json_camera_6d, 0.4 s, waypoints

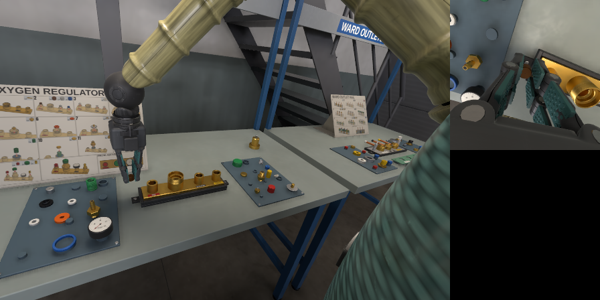R -271 64 584, -15 89 44, 84 -12 54, 16. Camera 1334, 14 -88 -45
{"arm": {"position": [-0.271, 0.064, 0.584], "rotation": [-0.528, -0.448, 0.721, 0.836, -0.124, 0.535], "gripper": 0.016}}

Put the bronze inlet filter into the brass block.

{"arm": {"position": [-0.221, 0.062, 0.598], "rotation": [-0.530, -0.444, 0.723, 0.836, -0.130, 0.533], "gripper": 0.009}}
